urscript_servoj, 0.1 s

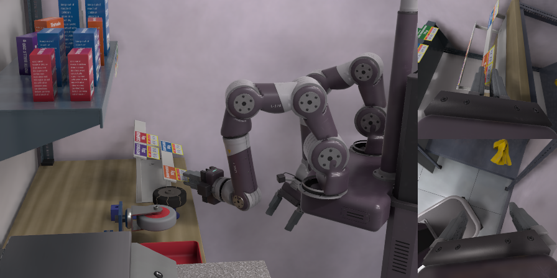R joints -10 13 88 87 145 37 -25, 309 -66 653, 31 41 -86, 91 -39 14, 94. L joints 34 22 57 111 -44 -95 85, 450 268 885, 98 -17 -5, -6 -4 -100, 16. Torso joints 606. Base. Camera -482 1559 1542, 53 -79 -32, -83 -56 1
servoj([-0.1719, 0.2341, 1.5311, 1.5166, 2.5238, 0.6451, -0.4430]) # right
rq_move(0) # right
servoj([0.6006, 0.3920, 1.0016, 1.9414, -0.7737, -1.6608, 1.4894]) # left
rq_move(210) # left
set_torso([0.606])
set_base([0.000, 0.000, 0.0000])

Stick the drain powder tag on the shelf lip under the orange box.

servoj([0.5974, 0.3920, 1.0021, 1.9416, -0.7705, -1.6618, 1.4889]) # left
rq_move(255) # left
set_base([0.000, 0.000, -0.0001])
